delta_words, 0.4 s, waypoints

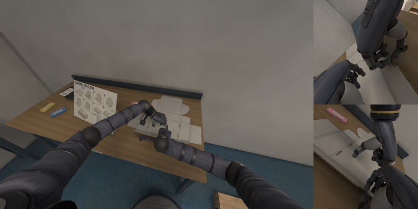R 31 636 341, 2 100 8, 19 -8 98, 0, tips 17 34 107, 19 56 108, 6 44 74, -10 40 66, -21 39 59. L 25 629 431, 1 100 10, -98 -1 19, 53, tips 15 0 124, 15 -93 126, 6 -44 74, -9 -40 66, -21 -39 59. Base. Head 6 43. Camera 1481, 0 69 73, 100 0 0

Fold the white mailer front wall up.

R right 12 down 1 near 61 tipnear 1 ccw 5 close 1t500504500i500502499m500500500r500500500l500500500 L right 3 near 62 tipnear 4 ccw 5t500500500i500500500m500500499r500500500l500500500
